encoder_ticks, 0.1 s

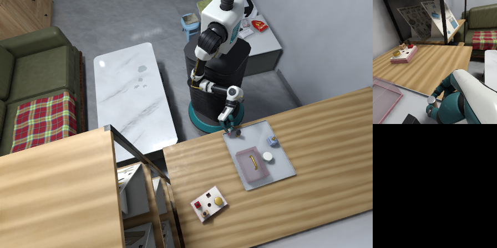R joints -13 8 124 -48 -91 132, 325 -412 74, 63 -36 -69, -50 -87 0, 5, tips 15 32 124, 16 60 126, 7 44 68, -9 40 60, -21 39 54. Torso joints 289. Base. Camera 473 -872 1141, -33 29 -90, 80 58 -10
1894,2141,3460,1504,1010,3550,5,15,32,124,16,60,126,7,44,68,-9,40,60,-21,39,54,289,0,0,2048

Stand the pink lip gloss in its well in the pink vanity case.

1894,2140,3460,1504,1010,3549,0,16,40,122,16,52,123,7,44,65,-10,41,58,-21,40,52,289,0,0,2048
